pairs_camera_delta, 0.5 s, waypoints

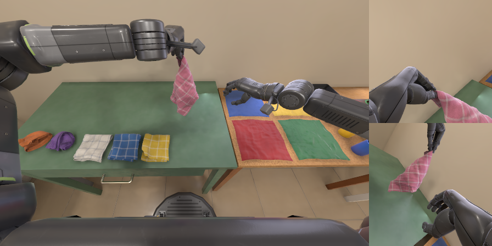R 200 -110 562, -30 26 92, -59 -80 3, 34, tips 15 22 124, 21 71 126, 4 72 126, -12 72 122, -28 73 109. L -16 -254 475, 12 10 99, -19 98 -8, 0, tips 15 -41 126, 21 -53 126, 4 -48 125, -12 -46 121, -28 -49 109. Base. Head 0 52. Camera 1416, 0 -60 -80

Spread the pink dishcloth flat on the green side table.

R: position x=-10 y=+21 z=-26 rotation rx=+4.5 ry=-8.3 rz=-2.7 grip=-1 thumb thumb_x=+0 thumb_y=+0 thumb_z=+0 middle middle_x=+0 middle_y=+0 middle_z=+0 ring ring_x=+0 ring_y=+0 ring_z=+0 little little_x=+0 little_y=+0 little_z=+0 | L: position x=-5 y=-5 z=-48 rotation rx=+6.9 ry=+2.9 rz=+0.5 thumb thumb_x=+4 thumb_y=-34 thumb_z=-17 index index_x=-2 index_y=+20 index_z=-9 middle middle_x=+1 middle_y=+8 middle_z=-5 ring ring_x=+0 ring_y=+0 ring_z=+0 little little_x=+0 little_y=+0 little_z=+0 | base forward=+0 left=+0 turn_left=+0.0
